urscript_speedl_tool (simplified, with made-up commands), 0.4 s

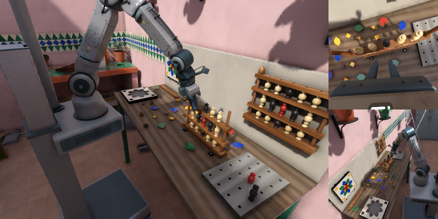R 139 353 698, 31 94 15, 33 4 -94, 29. Base. Camera 564, 0 48 88, 100 -1 0

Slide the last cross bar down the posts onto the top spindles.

speedl(in_tool([-0.027, -0.235, 0.047, -0.03, -0.04, 0.55]), a=5)
rq_move(180)
set_base([0.000, 0.000, 0.000])
